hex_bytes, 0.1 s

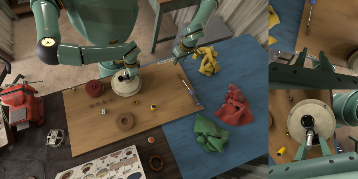R -16 665 361, 0 100 0, -33 0 94, 36. L 253 637 433, 0 100 0, -91 0 -41, 37. Base. Camera 801, 0 93 38, 100 0 0

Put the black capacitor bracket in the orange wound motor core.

8047FE83F800800800FF9800800800800800800A93800800800
